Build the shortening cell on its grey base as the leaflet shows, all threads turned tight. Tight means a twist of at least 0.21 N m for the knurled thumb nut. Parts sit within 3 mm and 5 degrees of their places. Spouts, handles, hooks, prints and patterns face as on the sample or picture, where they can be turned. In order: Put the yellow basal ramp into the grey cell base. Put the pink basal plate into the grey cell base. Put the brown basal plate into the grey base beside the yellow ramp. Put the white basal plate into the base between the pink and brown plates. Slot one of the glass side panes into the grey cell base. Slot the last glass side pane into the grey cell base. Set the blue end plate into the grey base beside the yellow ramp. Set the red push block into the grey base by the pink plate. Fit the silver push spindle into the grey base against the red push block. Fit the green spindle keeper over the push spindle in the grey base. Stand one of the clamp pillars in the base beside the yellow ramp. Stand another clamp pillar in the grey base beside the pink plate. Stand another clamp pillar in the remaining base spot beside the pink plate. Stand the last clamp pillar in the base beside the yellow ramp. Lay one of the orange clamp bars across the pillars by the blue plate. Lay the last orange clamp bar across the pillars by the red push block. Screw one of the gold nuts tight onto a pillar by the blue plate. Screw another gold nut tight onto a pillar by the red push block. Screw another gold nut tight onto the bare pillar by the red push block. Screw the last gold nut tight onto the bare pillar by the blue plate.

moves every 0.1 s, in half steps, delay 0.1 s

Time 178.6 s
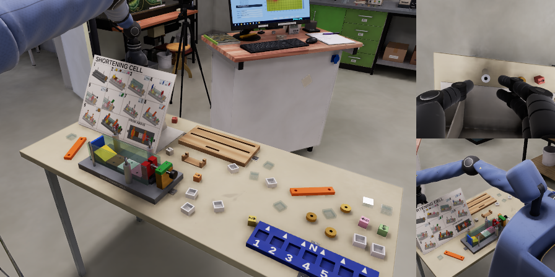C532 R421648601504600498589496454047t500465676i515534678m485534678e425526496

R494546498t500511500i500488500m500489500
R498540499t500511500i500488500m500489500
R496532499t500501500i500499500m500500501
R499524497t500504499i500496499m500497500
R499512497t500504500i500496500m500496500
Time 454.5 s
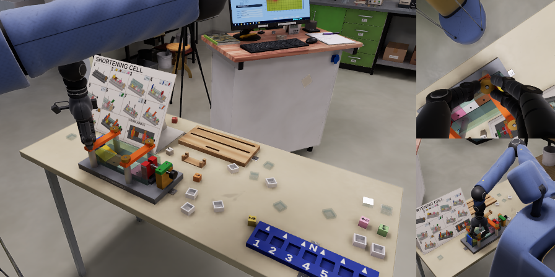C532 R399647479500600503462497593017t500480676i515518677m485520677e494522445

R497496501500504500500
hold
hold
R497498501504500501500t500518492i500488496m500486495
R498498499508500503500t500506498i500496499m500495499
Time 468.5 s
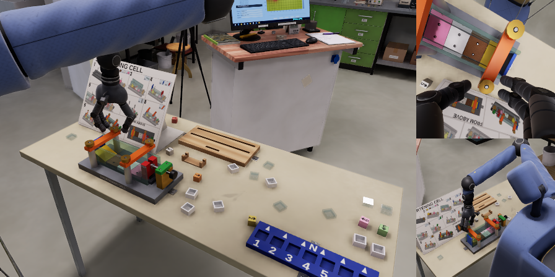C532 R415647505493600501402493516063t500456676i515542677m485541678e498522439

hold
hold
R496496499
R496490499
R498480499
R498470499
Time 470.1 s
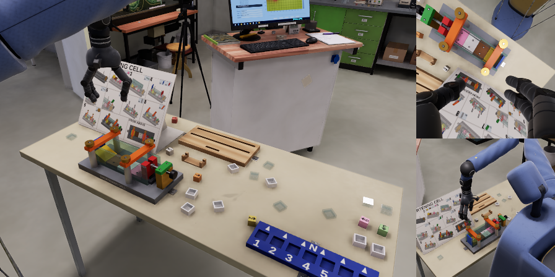C532 R415614504499600500400499503079t500448677i515550678m485550678e491493435

R498498499500498500500
hold
hold
hold
hold
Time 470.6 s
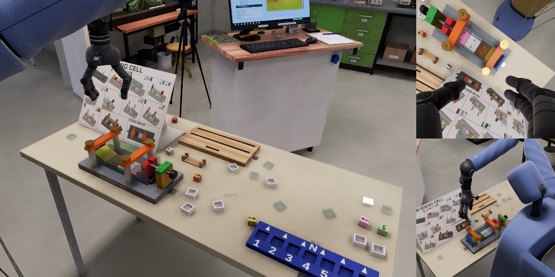C532 R415613505500600500400500502079t500448677i515550678m485550678e491492435

hold
hold
hold
hold
hold
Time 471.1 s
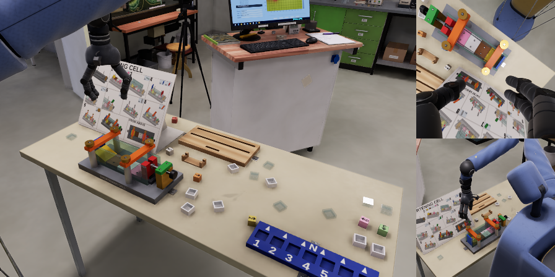C532 R415613505500600500400500502079t500448677i515550678m485550678e491492435

hold
hold
hold
hold
hold
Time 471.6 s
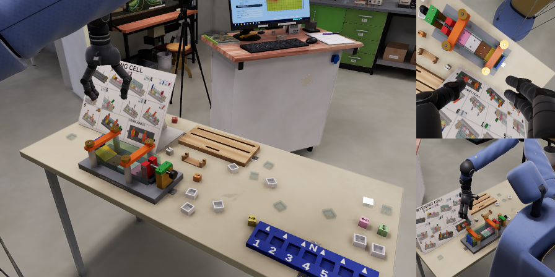C532 R415613505500600500400500502079t500448677i515550678m485550678e491492435

done
